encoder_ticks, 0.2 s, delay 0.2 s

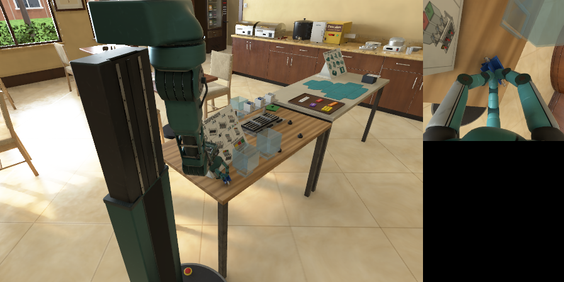R joints -102 12 64 10 -42 114, 46 442 791, 42 28 -87, 84 -48 25, 0, tips 0 -7 151, 9 5 152, -5 3 152. Torso joints 798. Base. Camera 378 -536 1613, -32 80 -51, 93 37 -2
892,2185,2775,2156,1566,3341,0,0,-7,151,9,5,152,-5,3,152,798,0,0,2048

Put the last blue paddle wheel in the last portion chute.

987,2100,3011,2188,1429,3387,8,0,8,143,-12,-7,137,14,-8,137,798,0,0,2048
